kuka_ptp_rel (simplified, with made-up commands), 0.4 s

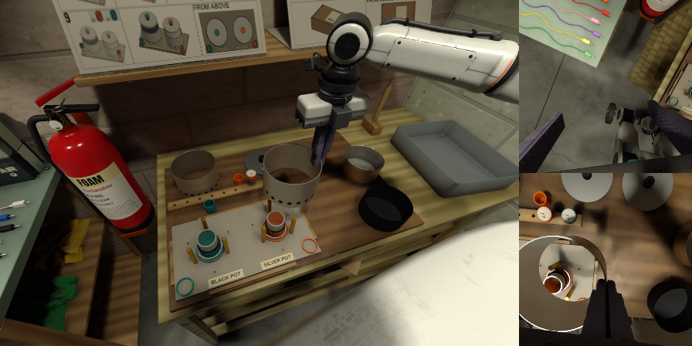R joints 95 66 -89 110 94 -95 54, 422 -329 961, 0 -1 -100, -19 -98 1, 2. L joints 146 68 -111 106 -61 114 -115, 350 360 1158, 0 0 -100, 42 -91 0, 128. Torso joints 355. Base. Head -26 47. Camera 142 -35 1324, 61 -30 -73, -44 -90 0

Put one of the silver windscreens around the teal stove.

R: PTP_REL {A1 2.22, A2 -11.70, A3 -0.06, A4 4.06, A5 2.90, A6 0.49, A7 17.27}
R: GRIP(3.0)
L: PTP_REL {A1 0.06, A2 -0.09, A3 0.03, A4 -0.11, A5 0.07, A6 0.07, A7 0.00}
